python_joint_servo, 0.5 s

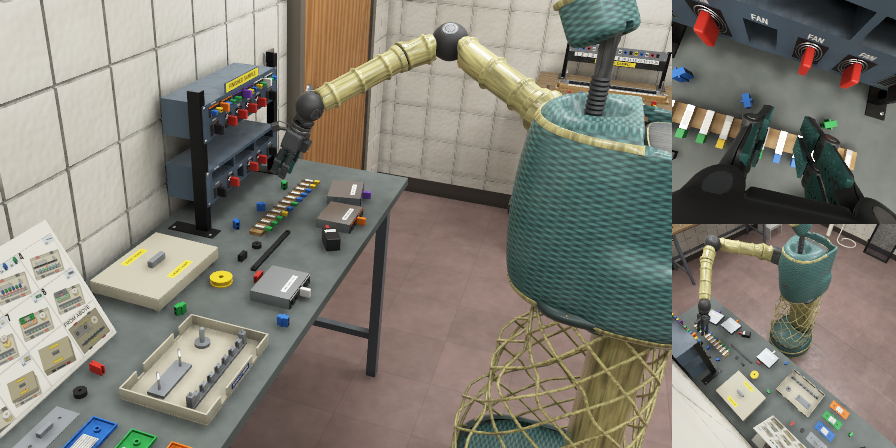R joints 115 32 51 89 -87 -52 55, 923 -181 1003, 39 0 -92, 1 -100 0, 38. Torso joints 671. Base. Camera 84 1638 1851, 30 -83 -46, -93 -35 4
arm.servo_j([2.004, 0.561, 0.895, 1.554, -1.518, -0.914, 0.958])
arm.gripper.move(0.038)
torso.move(0.671)
base.move(0.000, 0.000, 0.000)

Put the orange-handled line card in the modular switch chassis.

arm.servo_j([2.098, 0.633, 0.829, 1.867, -1.699, -0.896, 1.233])
